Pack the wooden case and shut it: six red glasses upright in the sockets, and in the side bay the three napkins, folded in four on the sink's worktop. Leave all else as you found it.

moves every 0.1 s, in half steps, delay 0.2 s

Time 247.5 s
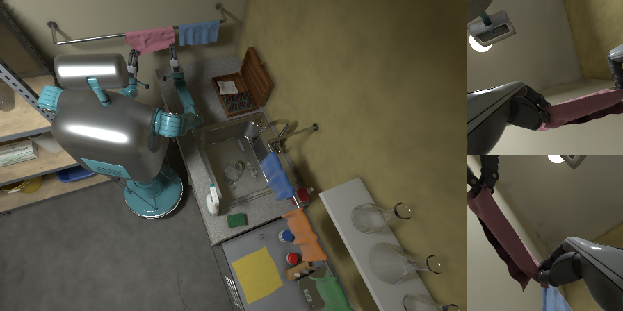C565 R453742513481455587505411455000t515540625i522548625m505547625e490778419 L408745497516454588495588547000t514444618i525447625m504446625e348792415

R516468459486502496500 L518462458485504497500
R515470462486502496500 L517464461485502497500
R513474465487502498500 L513470465487502498500
R511480471490502499500 L510476472488502500500
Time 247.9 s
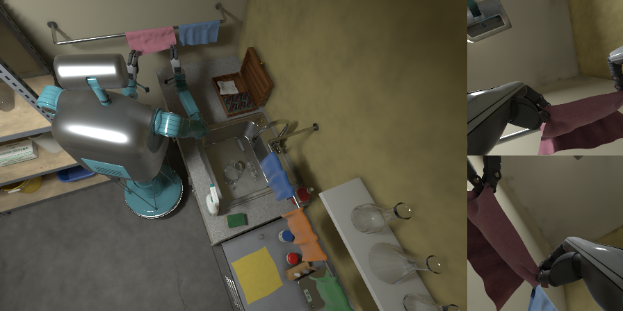C565 R457736505482465592502406465000t515540625i522549625m505547625e499781407 L412737488518465592497593536000t514444618i525447625m504446625e352795404

R511486478493502499500 L509480479490502499500i495519491
R507490484496502500500 L507486484493502499500e508500486
R504496491497500499500 L504492491497502499500
R501498497 L501498497
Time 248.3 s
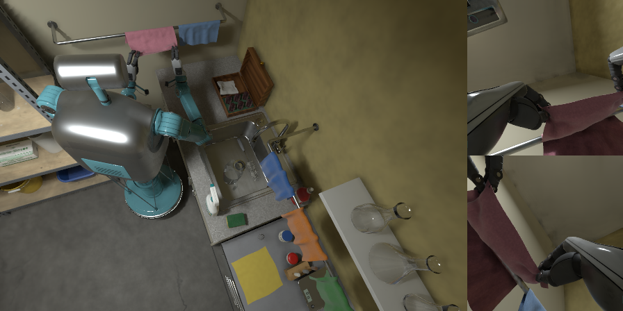C565 R459732499483473595500404473000t515540625i522549625m505547625e503783399 L414732482518474595498596527000t514444618i524447625m504446625e358795395

Li496520490
hold
hold
hold
R500500500
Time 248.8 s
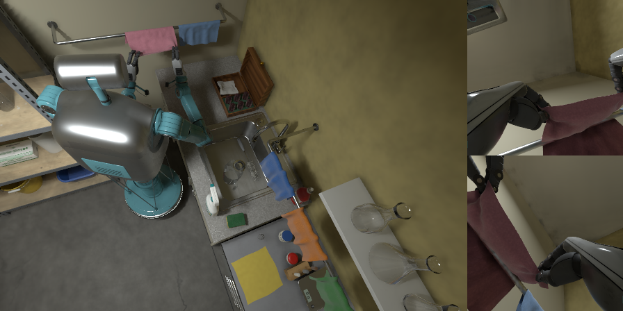C565 R460731497483474595500403474000t515540625i522549625m505547625e503784398 L415731481519475595499597526000t514444618i523447625m504446625e358795395

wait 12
Le488500511
Le478500519
hold
hold
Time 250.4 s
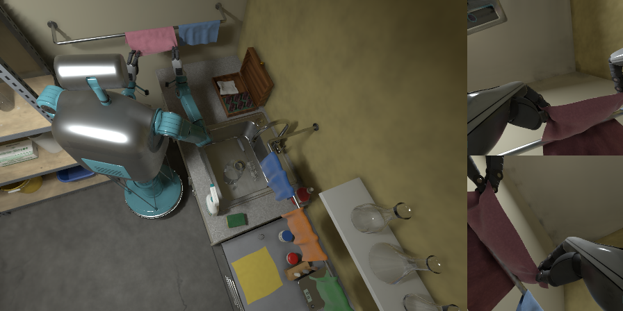C565 R460731497483474595500403474000t515540625i522549625m505547625e503783398 L415731481519475595499597526000t514444618i524447625m504446625e355795397

hold
B499500499
B491499490
B476497474
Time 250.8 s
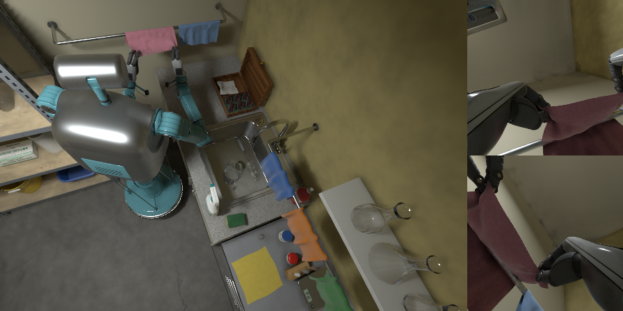C565 R460731497483474595500403474000t515540625i522549625m505547625e503783398 L415731481519475595499597526000t514444618i524447625m504446625e355795398

B461495459
B451494449
L501498493 B450494448
B457495455
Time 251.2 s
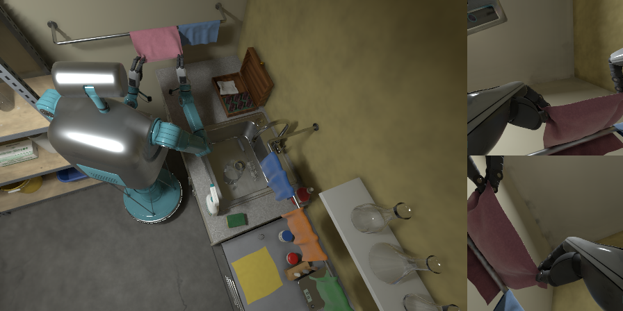C565 R470731480491474596498403474000t515540625i522549625m505547625e504783382 L424731468528475593501597526000t514444618i523447625m504446625e356795392

B471497468
B487499485
hold
hold
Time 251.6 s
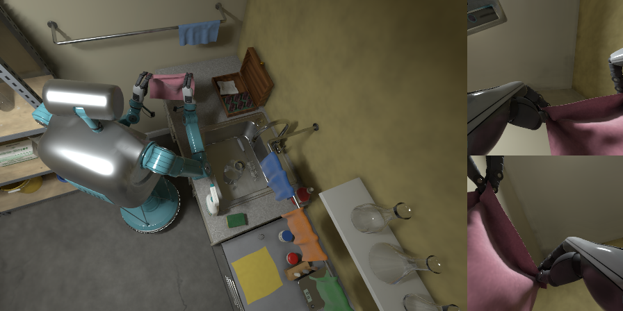C565 R481731454503474597494404474000t515540625i522549625m505547625e503783349 L434731447539475589504597526000t514444618i523447625m504446625e358795380

R501500502500502500500
hold
hold
hold
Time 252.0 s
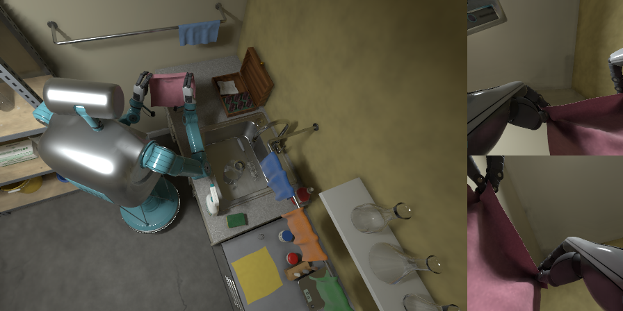C565 R481731455504474597494403474000t515540625i522549625m505547625e503783349 L434731449539475589504597526000t514444618i523447625m504446625e358795380

hold
hold
hold
hold
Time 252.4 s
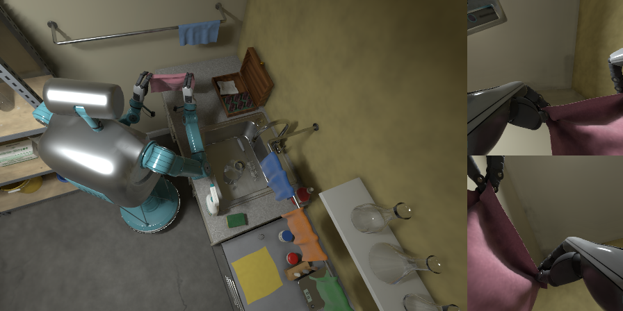C565 R481731455504474597494403475000t515540625i522549625m505547625e502784349 L434731448539475589504597526000t514444618i523447625m504446625e358795380

hold
hold
hold
hold
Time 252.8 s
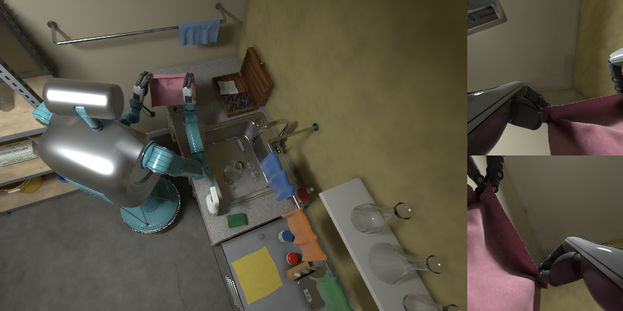C565 R481731455504474597494403474000t515540625i522549625m505547625e502784349 L434731448539475589504597526000t514444618i523447625m504446625e358795380

hold
hold
hold
hold
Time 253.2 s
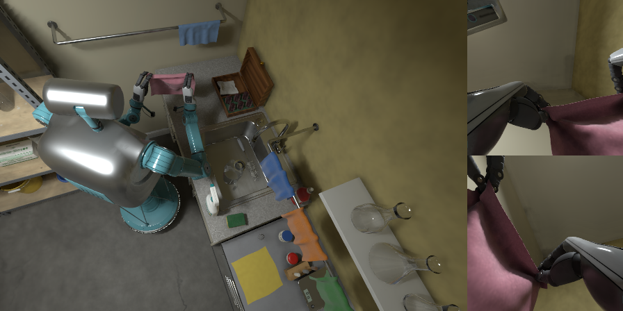C565 R481731455504474597494403474000t515540625i522549625m505547625e502784349 L434731448539475589504597526000t514444618i523447625m504446625e358795380

hold
hold
hold
hold
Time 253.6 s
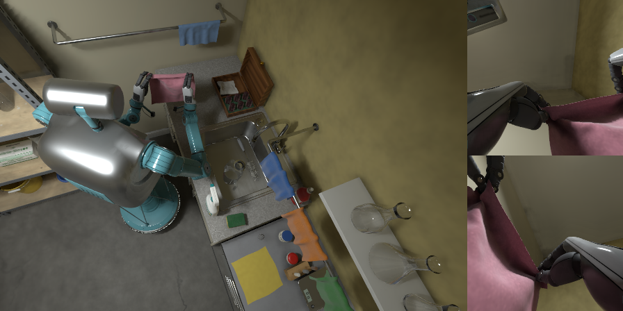C565 R481731455504474597494403474000t515540625i522549625m505547625e502784349 L434731448539475589504597526000t514444618i523447625m504446625e358795380

hold
hold
hold
hold
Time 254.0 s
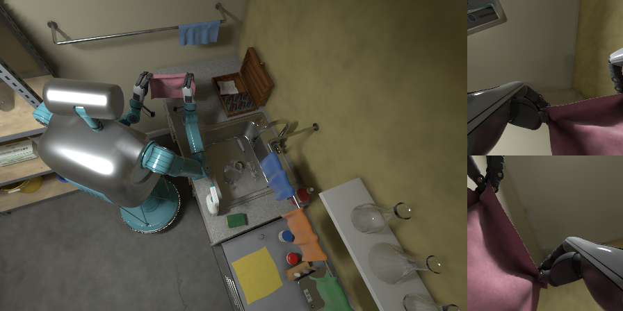C565 R481731455504474597494403474000t515540625i522549625m505547625e502784349 L434731448539475589504597526000t514444618i523447625m504446625e358795380

hold
hold
hold
hold
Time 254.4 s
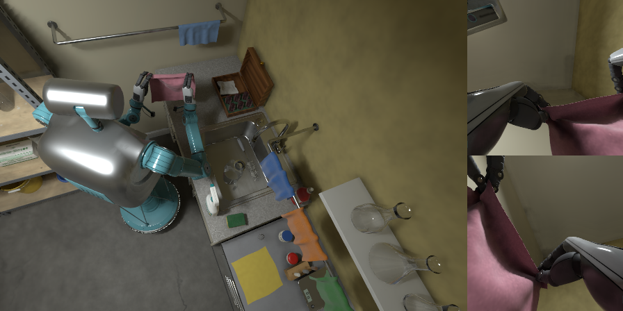C565 R481731455504474597494403474000t515540625i522549625m505547625e502784349 L434731448539475589504597526000t514444618i523447625m504446625e358795380

hold
hold
hold
B501500500
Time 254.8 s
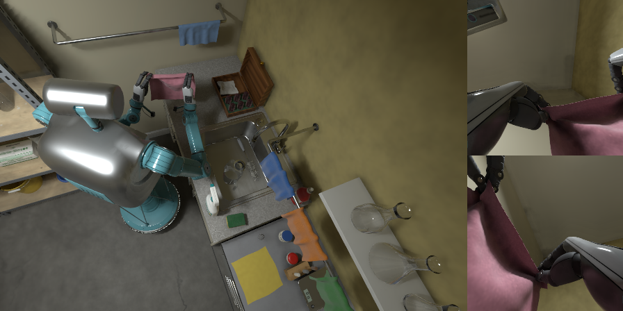C565 R481731455504474597494403474000t515540625i522549625m505547625e502784349 L434731448539475589504597526000t514444618i523447625m504446625e358795380

B505503492
B512508477
B521512460
B529516447
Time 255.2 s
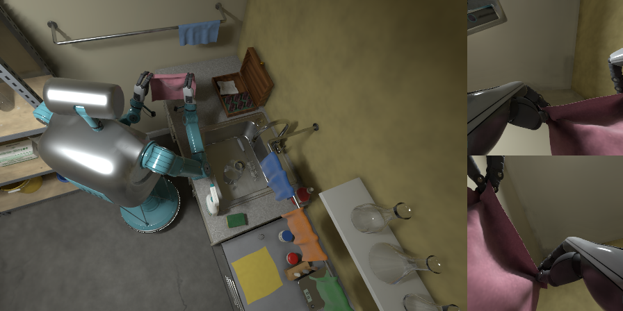C565 R484731455507474596493404475000t515540625i522549625m505547625e502784348 L437731450541475587505597526000t514444618i523447625m504446625e358795384

B533519438
B535520435
B534519437
B529516445
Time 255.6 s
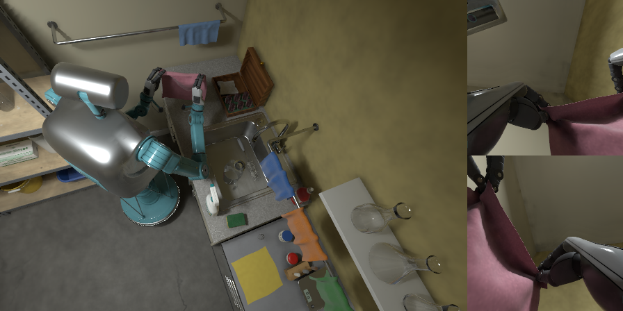C565 R499731456521474594490403476000t515541625i522549625m505547625e500784347 L451731458554475580509597524000t514444618i523447625m504446625e362795401

B522512457
B514508473
hold
hold
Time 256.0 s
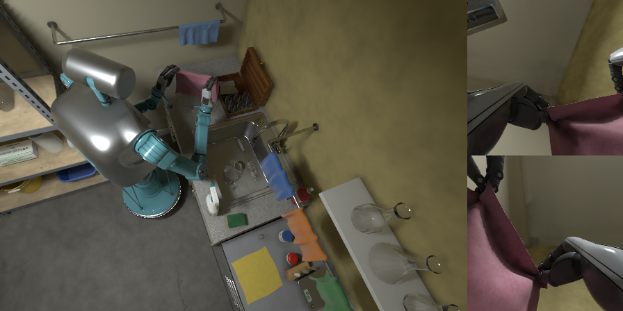C565 R513731454536474590486403478000t515541625i522549625m505547625e497784346 L466731463566475571512597523000t514444618i523447625m504446625e371795422

hold
hold
hold
hold
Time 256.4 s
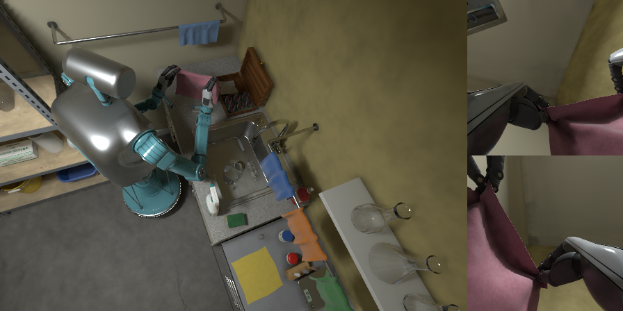C565 R513731453536474590486404478000t515541625i522549625m505547625e497784346 L466731462566475570513597523000t514444618i523447625m504446625e371795424

hold
hold
hold
R500502500 L500502500
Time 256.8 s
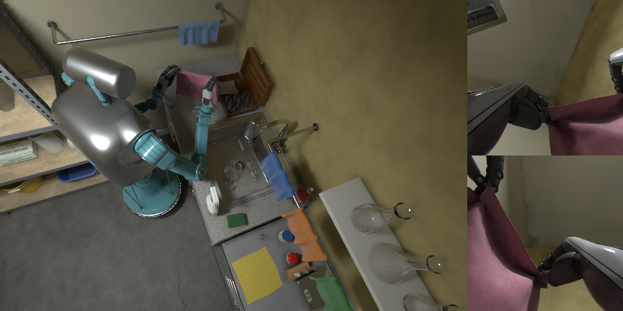C565 R513731453536474590486403478000t515541625i522549625m505547625e497784346 L467731463566475570513597523000t514444618i523447625m504446625e371795424

R500502500e499490498 L500502500e495490503
Re500482496 Le491482505
Re500474496 Le490476506
Re497472495 Le488472507
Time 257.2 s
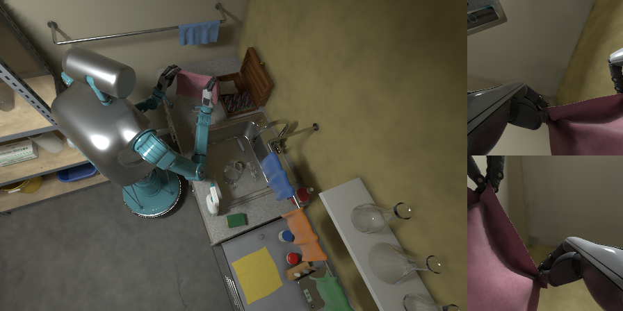C565 R513731453536474590486404478000t515541625i522549625m505547625e497783346 L467731463567475570513597523000t514444618i523447625m504446625e371795424

Re495466496 L500502500e487466510
Re495462496 Le487462510
Re496460497 Le488460507
Re495460498 Le490458506
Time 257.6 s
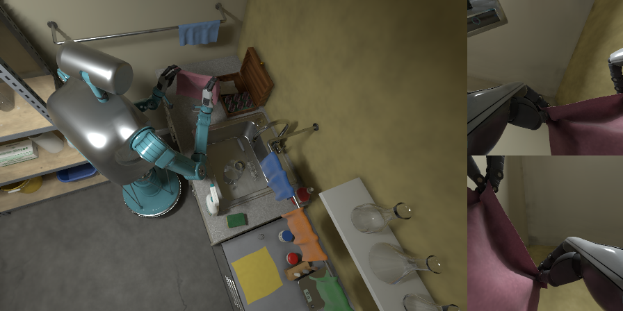C565 R513731453536474590486404478000t515541625i522549625m505547625e496777345 L467731463567475570513597523000t514444618i523447625m504446625e369789426

Re493460499 Le491458505
Re494460501 Le494458506
Re494460501 L500500500e494458506
Re493460504 Le496458505
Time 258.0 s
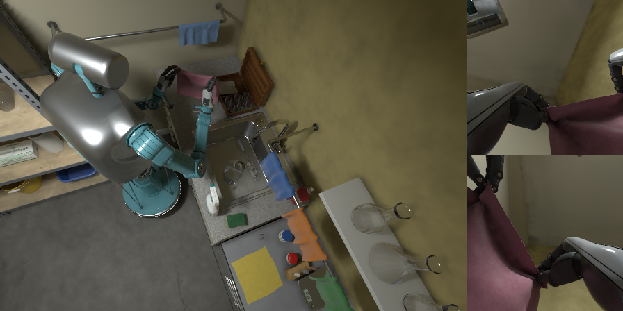C565 R513731453536474590486404478000t515541625i522549625m505547625e495768344 L467731463567475570513597523000t514444618i523447625m504446625e366780427

Re493464504 Le497460502
Re493468504 Le498466501
R500500500e493474504 L500498500e500472500
R500498500e495480503 Le501478502
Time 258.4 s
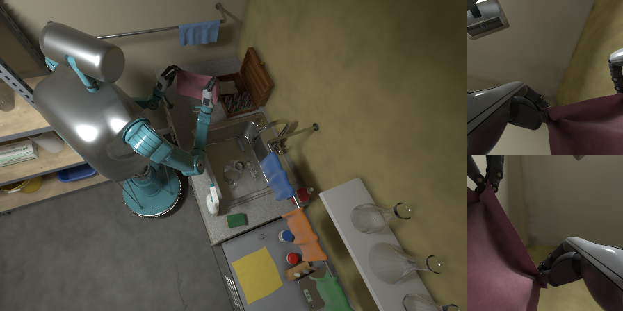C565 R513731453536474590486404478000t515541625i522549625m505547625e494760345 L467731463566475570513597523000t514444618i523447625m504446625e365771428

Re497488502
hold
hold
hold
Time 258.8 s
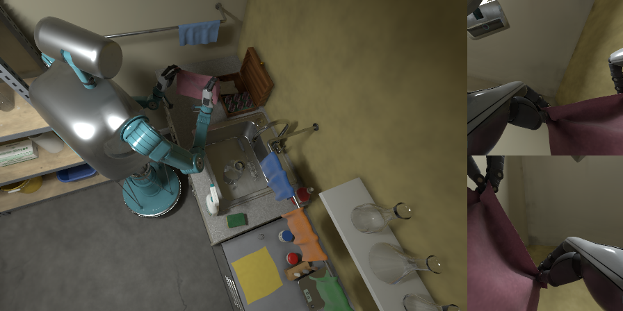C565 R513731453536474590486403478000t515541625i522549625m505547625e493756346 L466731463566475570513597523000t514444618i523447625m504446625e365766428

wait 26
R499504498498498501500 L500504504498500501500
R495508496495498503500 L500510509495498503500
R492514493491496505500 L499516514491498505500
R490520490490494506500 L499520519488496507500
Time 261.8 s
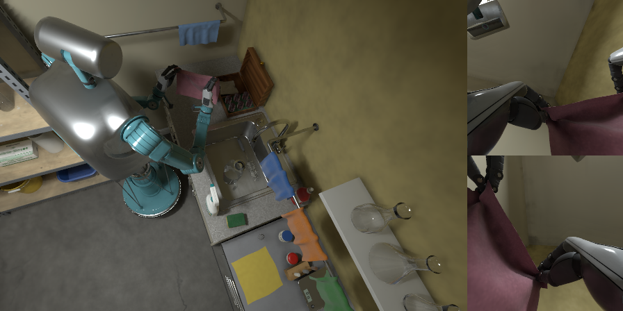C565 R513731453536475590486403478000t515541625i522549625m505547625e493756345 L467731463567475570512597522000t514443618i523447625m504446625e365766428

R488526486488490507500 L497526524486496508500
R487532484484490509500 L496532530483498510500
R482536487481494511500 L495538532481502511500
R476540490480500513500 L493540533479504512500
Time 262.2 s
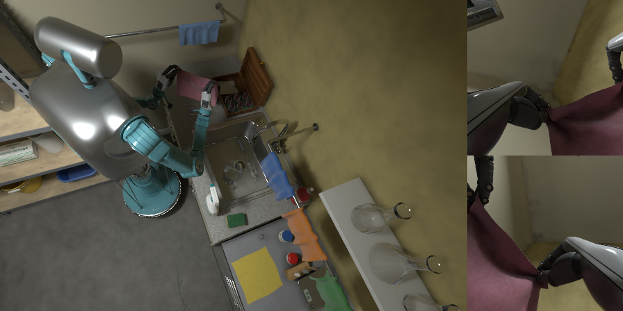C565 R511736451532485594492401486000t515540625i522549625m505546625e493755338 L466737468566486574507599513000t514443618i523447625m504446625e364766425

R476540495482508512500 L491538530481508511500
R477536499483512511500 L492536527483512511500
R479536503483514511500 L492536527483514511500
R479534503485514510500 L491534525485514510500
